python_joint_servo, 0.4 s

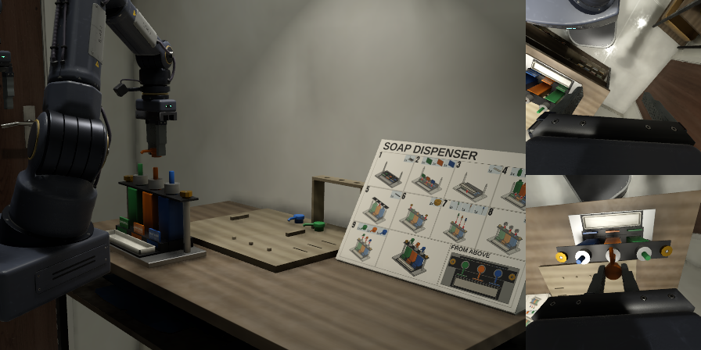R joints -50 36 -47 94 6 63 32, 466 -127 1014, 0 0 -100, 46 89 0, 28. L joints -25 -8 -8 110 -20 84 20, 311 231 1123, 0 0 -100, 0 100 0, 110. Torso joints 519. Base. Camera -790 -903 1192, 92 37 -16, 37 -93 0
right.servo_j([-0.874, 0.629, -0.824, 1.640, 0.110, 1.098, 0.564])
right.gripper.move(0.028)
left.servo_j([-0.432, -0.138, -0.147, 1.918, -0.357, 1.472, 0.342])
left.gripper.move(0.110)
torso.move(0.519)
base.move(0.000, 0.000, 0.000)

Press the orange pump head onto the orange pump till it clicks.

right.servo_j([-0.869, 0.640, -0.819, 1.664, 0.126, 1.072, 0.586])
right.gripper.move(0.019)
left.servo_j([-0.432, -0.139, -0.147, 1.918, -0.357, 1.472, 0.343])
